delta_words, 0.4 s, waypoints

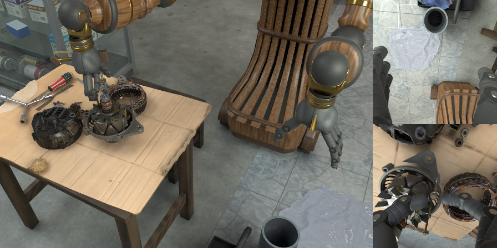R -269 636 819, 7 99 -10, -4 10 99, 17, tips 0 -18 129, 23 102 130, 0 16 131, -23 99 133. L 288 665 631, 0 100 0, -88 0 48, 126, tips 0 76 145, 23 -74 147, 0 -74 147, -23 -74 147. Camera 1242, -1 68 74, 100 2 0

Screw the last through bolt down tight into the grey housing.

R right 0 tipnear 3 ccw 48 tipleft 5 close 1t500501500i500501499m500500500r500503497 L right 0
